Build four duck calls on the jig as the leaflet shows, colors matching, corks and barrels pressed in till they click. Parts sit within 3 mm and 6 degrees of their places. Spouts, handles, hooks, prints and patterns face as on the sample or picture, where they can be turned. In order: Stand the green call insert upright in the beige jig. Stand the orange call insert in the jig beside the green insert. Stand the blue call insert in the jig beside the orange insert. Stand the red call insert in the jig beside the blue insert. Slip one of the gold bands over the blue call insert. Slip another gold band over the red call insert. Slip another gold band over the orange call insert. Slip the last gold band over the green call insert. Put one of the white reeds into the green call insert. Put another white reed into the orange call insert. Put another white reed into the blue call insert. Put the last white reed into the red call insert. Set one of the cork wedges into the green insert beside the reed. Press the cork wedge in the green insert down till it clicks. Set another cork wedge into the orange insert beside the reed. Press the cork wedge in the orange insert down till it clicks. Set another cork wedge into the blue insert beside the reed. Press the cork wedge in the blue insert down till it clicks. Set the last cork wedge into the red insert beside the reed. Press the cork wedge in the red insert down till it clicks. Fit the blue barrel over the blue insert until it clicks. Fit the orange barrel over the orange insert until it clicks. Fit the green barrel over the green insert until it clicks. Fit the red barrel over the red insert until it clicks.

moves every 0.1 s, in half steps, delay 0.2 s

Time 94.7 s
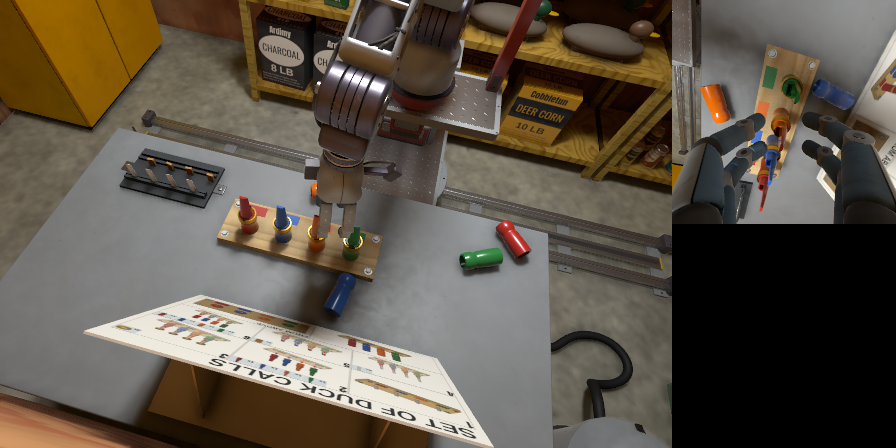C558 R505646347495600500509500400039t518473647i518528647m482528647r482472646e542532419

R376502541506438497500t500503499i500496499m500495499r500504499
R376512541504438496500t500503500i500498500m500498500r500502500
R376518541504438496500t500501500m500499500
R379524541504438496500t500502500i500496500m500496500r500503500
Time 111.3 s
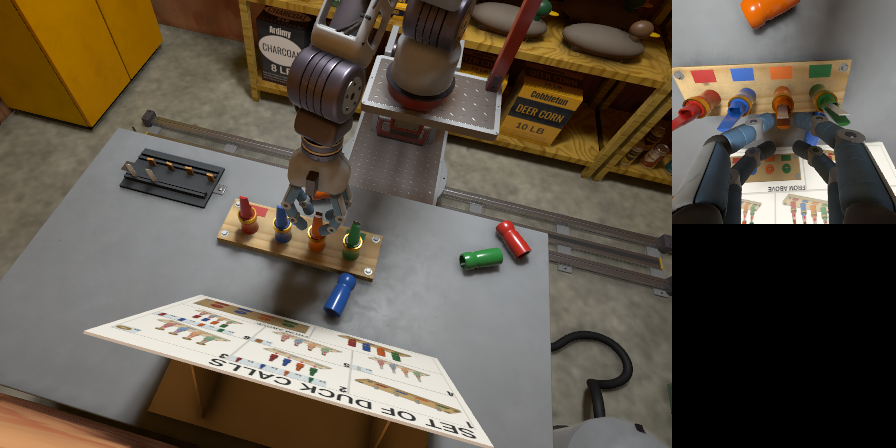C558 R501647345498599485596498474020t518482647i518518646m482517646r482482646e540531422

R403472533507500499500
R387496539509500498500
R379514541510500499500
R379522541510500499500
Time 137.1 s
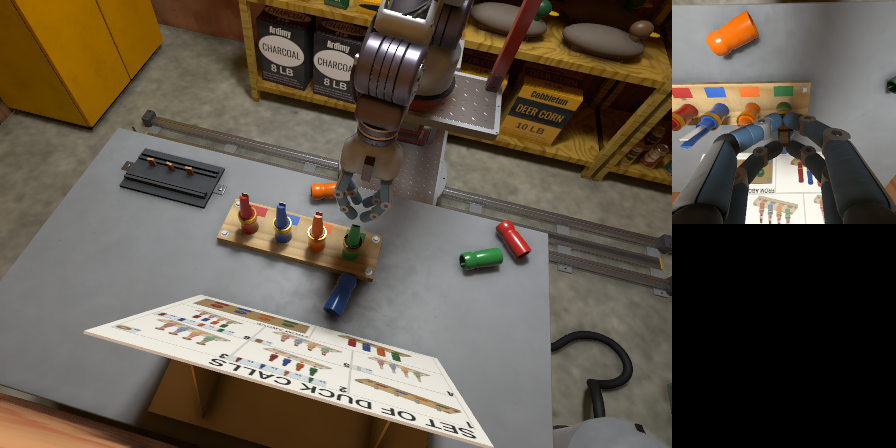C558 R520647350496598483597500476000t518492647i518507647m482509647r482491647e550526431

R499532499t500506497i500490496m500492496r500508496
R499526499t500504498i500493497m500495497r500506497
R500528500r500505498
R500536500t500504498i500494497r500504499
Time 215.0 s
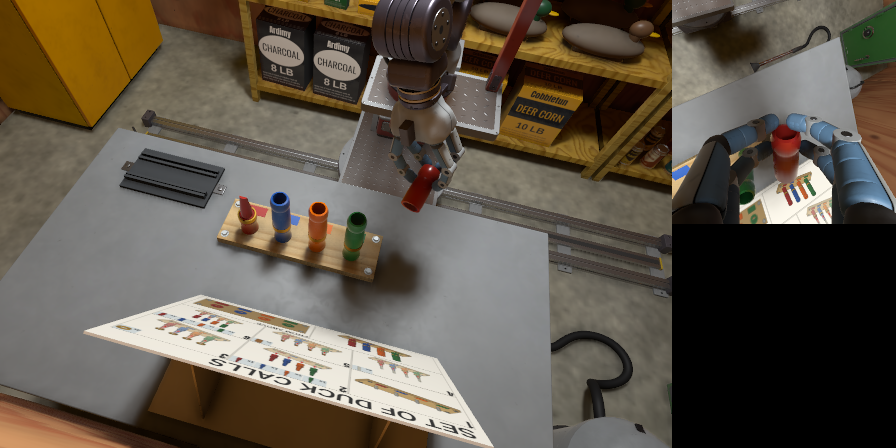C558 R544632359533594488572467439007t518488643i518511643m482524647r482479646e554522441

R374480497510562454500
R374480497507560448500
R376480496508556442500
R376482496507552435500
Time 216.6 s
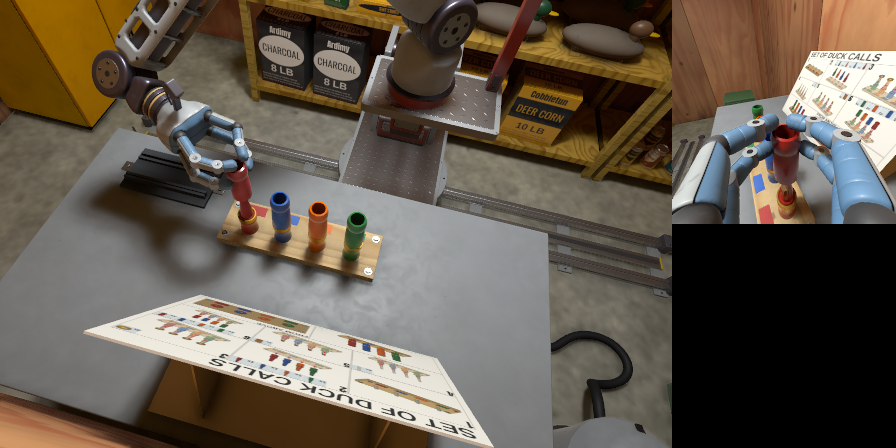C558 R468631356579517441440501420007t518488643i518511643m482524647r482480646e486563427

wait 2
R501514501499500501500
R501526501497500503500
R501538501
R500540500
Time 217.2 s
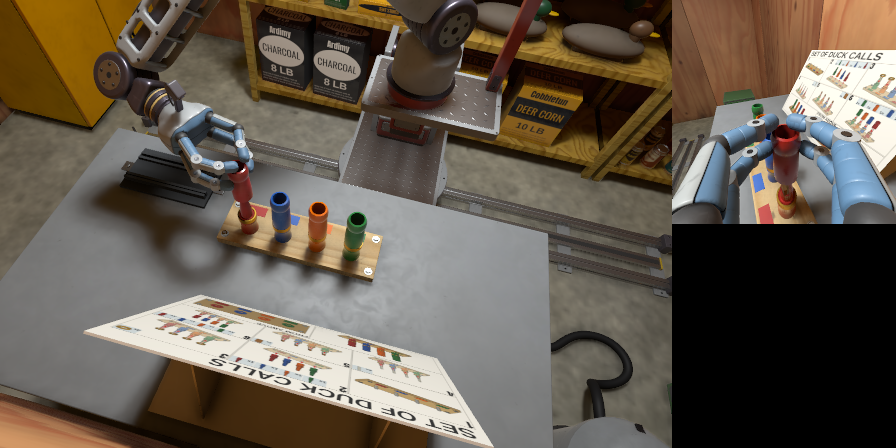C558 R468633356579518441440500420007t518488643i518511643m482524647r482480646e486563427

R500538500
R500530500
R500526500
R500520500
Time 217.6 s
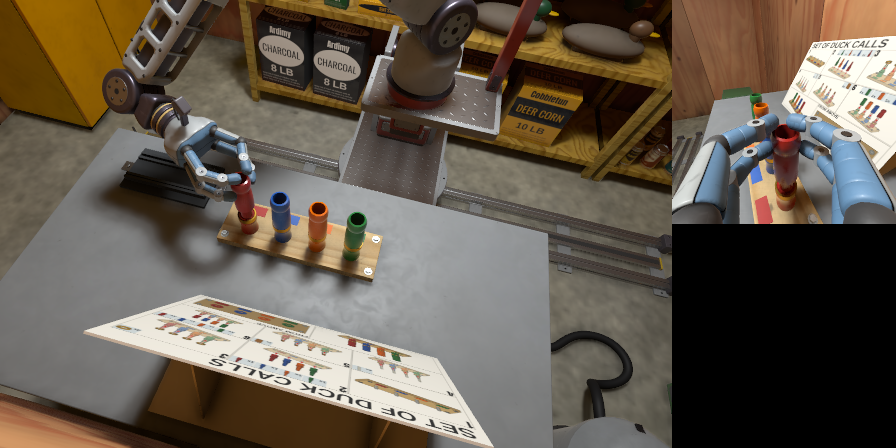C558 R468641356579518441440499420007t518488643i518511643m482524647r482480646e484567426

R500512500
hold
hold
hold
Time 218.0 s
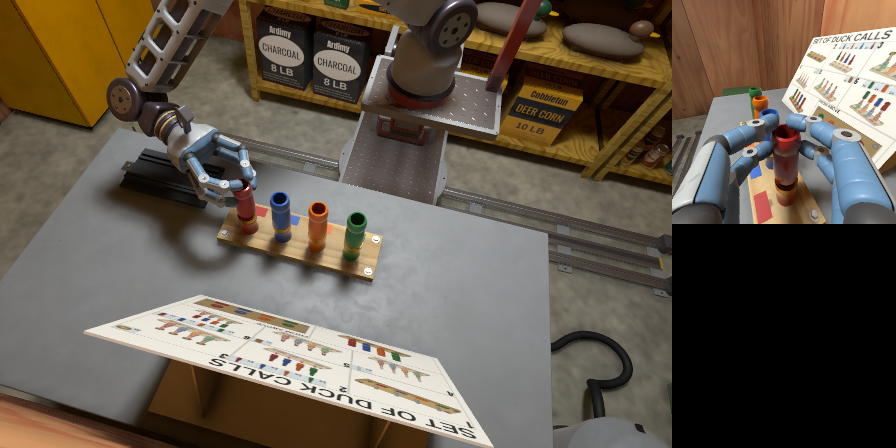C558 R468644356579518441440499420007t518488643i518511643m482524647r482480646e482570426

R500502500t500498501i500502501m500489497r500510497
R500504500t500500501i500501500m500487496r500511496
R500506500r500512496
R500508500t500501500i500499500
R500510500
R499514499
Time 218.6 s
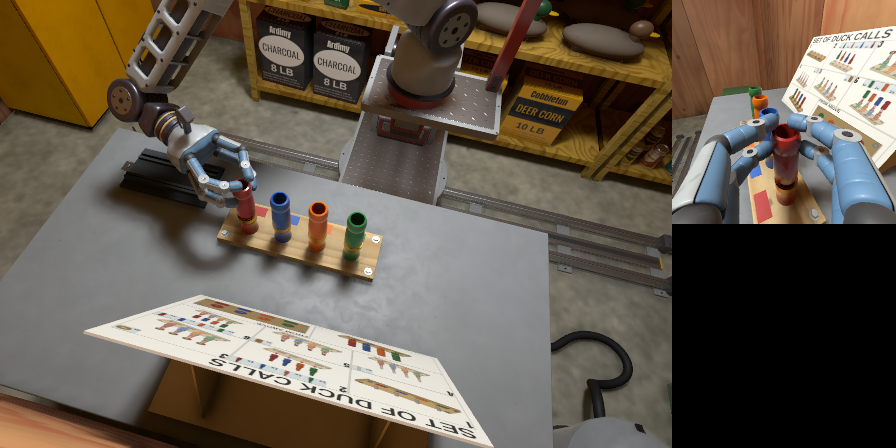C558 R468645356579518441440499420008t518487644i518511643m482524647r482480646e482570425

R499520499
R500524500
R500530500
R500532500
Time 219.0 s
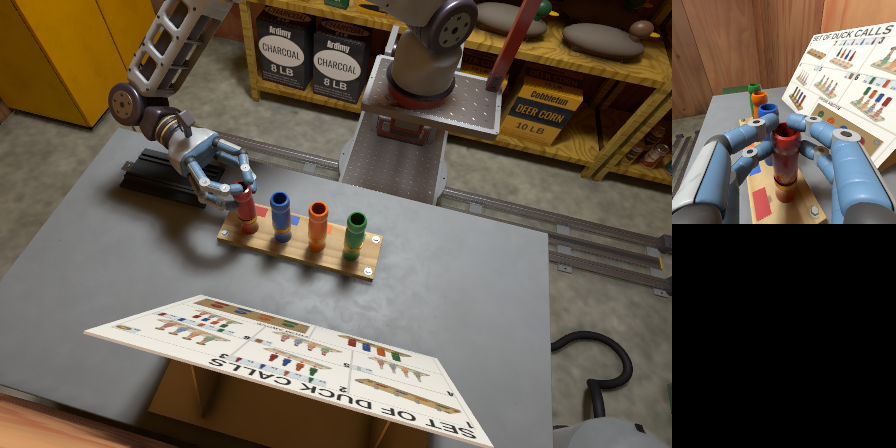C558 R468647356579517441440499420007t519488644i518511643m482524646r482480646e481572425

R500528500
hold
R500520500
R500512500
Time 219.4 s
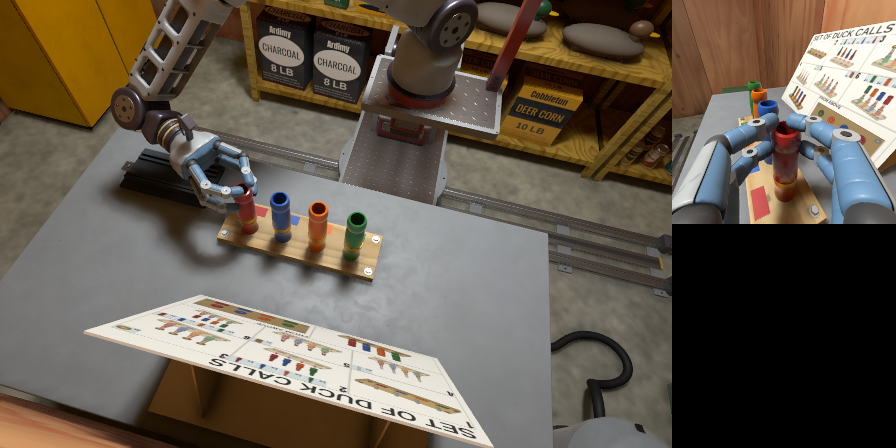C558 R468648356579516441440498420007t519488644i518511643m482524646r482479646e481573425

R500502500
R500494500
R500494500t499496501i500504501m500491498r500507498
Rt500490502i500512503m500499499r500499500
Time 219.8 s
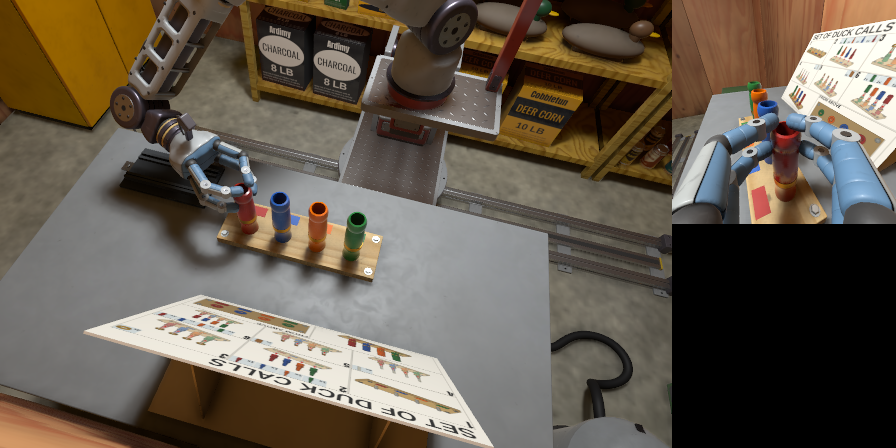C558 R468648356579517441440499420007t519488644i518510643m482524646r482479646e481572425

Rt500486502i500516503m500504500r500493500
Rt500487502i500514503r500493501
Rt500493501i500508501m500504501r500494501
Rm500502500r500497500
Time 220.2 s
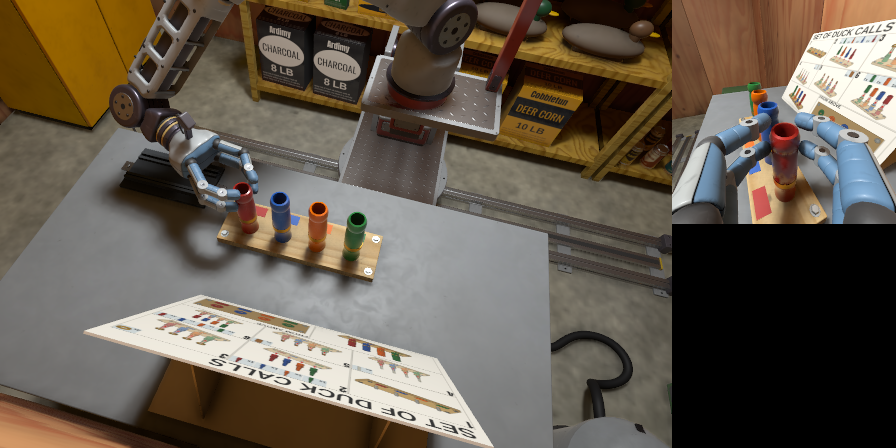C558 R468648356579518441440499420031t518476646i518522646m482526646r482475646e481572425

Rm500501500
Rr500501500
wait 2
R497484503
R491464508t500499500i500501500m500501500r500499500
R479438516
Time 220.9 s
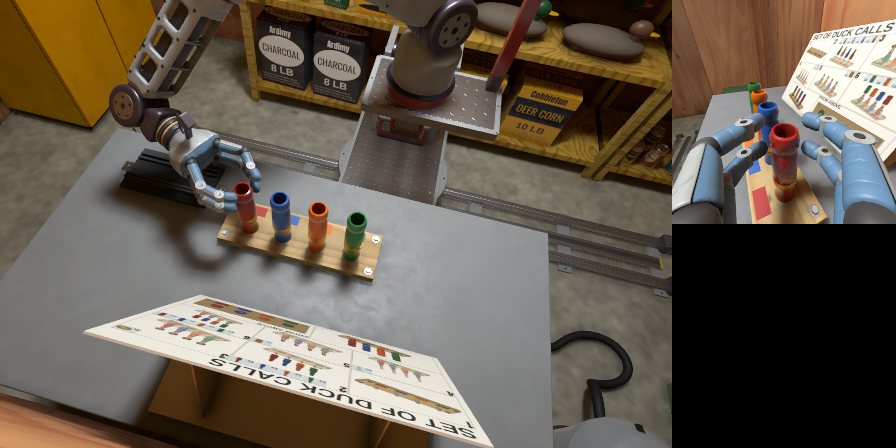C558 R468647356579518441440499420040t518472647i518528646m482528647r482472647e481572425

R470424524t500499500i500502500r500498500
R461428532t500497500i500504500m500503500r500496500
R456442534t500499500i500502500m500502500r500498500
R453448534t500496500i500504500m500505500r500496500
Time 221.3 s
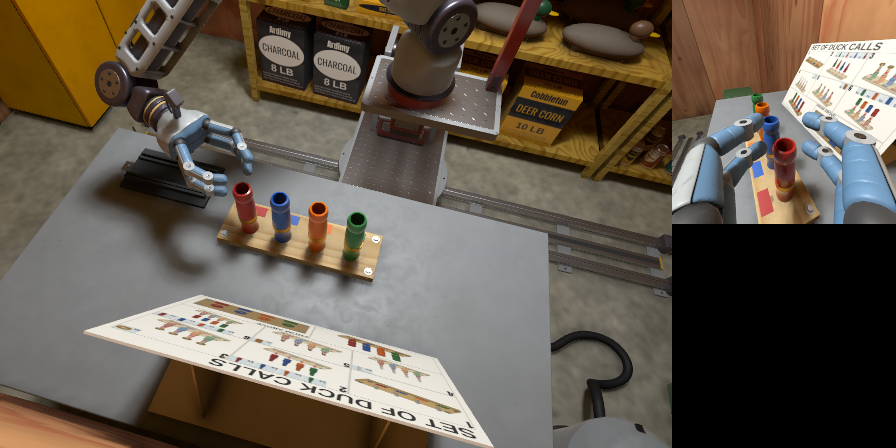C558 R464636359579518441440499420042t518471647i518529647m482529647r482471647e483566429

R456450534t500499500i500501500m500502500r500499500
R462460529t500496500i500504500m500504500r500496500
R470470521t500496500i500504500m500504500r500496500
R485484510m500503500
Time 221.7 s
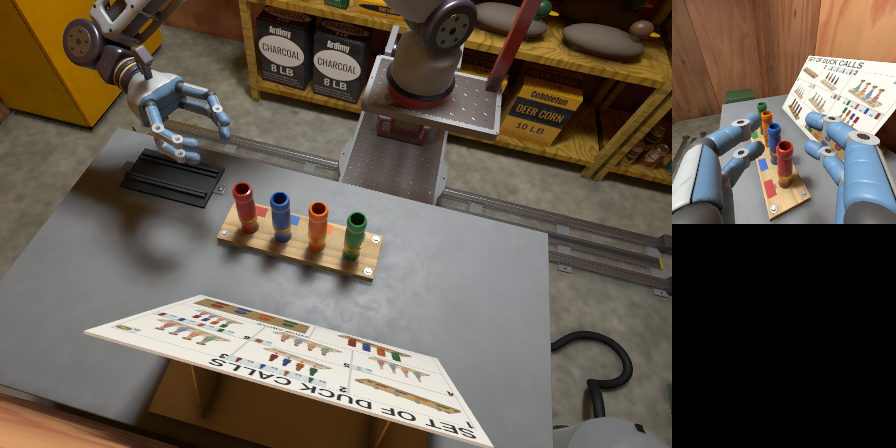C558 R454624367579518441440499420049t518468647i518532646m482532647r482468647e482565434

R496494504
hold
hold
hold
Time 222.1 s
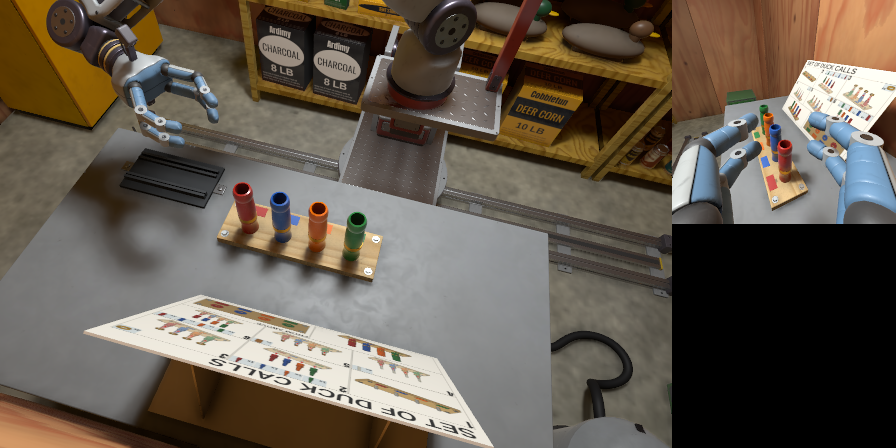C558 R450620369579518441440499420056t518464647i518536646m482535646r482464647e481566436

hold
hold
hold
hold
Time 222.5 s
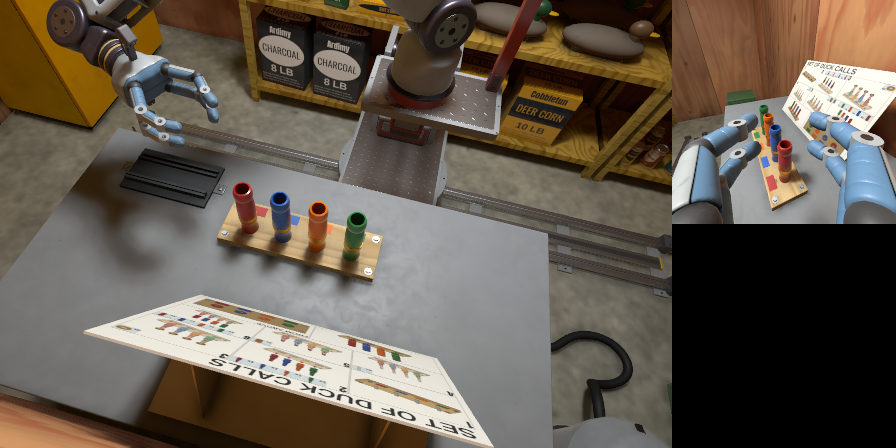C558 R450620370579518441440499420056t518464647i518536646m482536646r482464647e481566436

hold
hold
hold
hold
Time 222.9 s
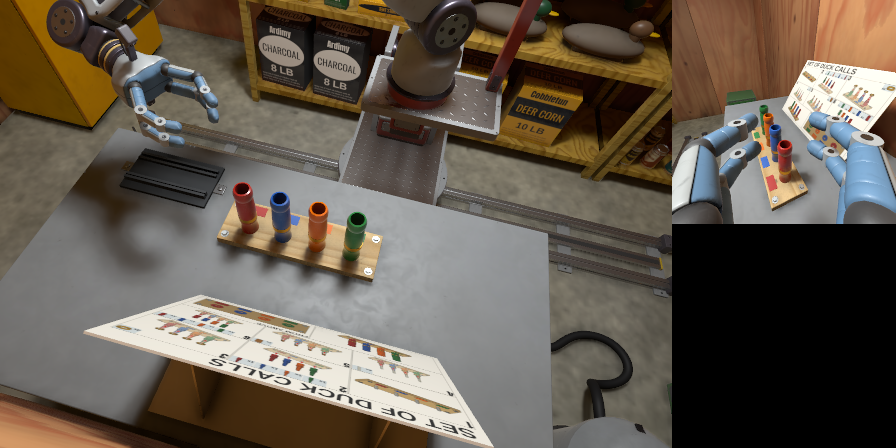C558 R450620369579518441440499420056t518464647i518536646m482536646r482464647e481566436

done
